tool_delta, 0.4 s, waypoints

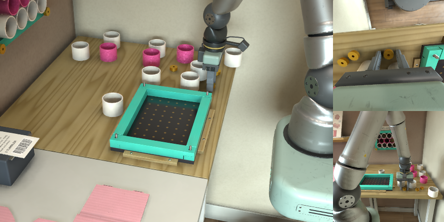R 157 730 1258, 1 100 0, -23 0 -97, 39. Camera 747, 1 55 83, 100 -3 0

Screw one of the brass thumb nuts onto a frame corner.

R500500500500500500461
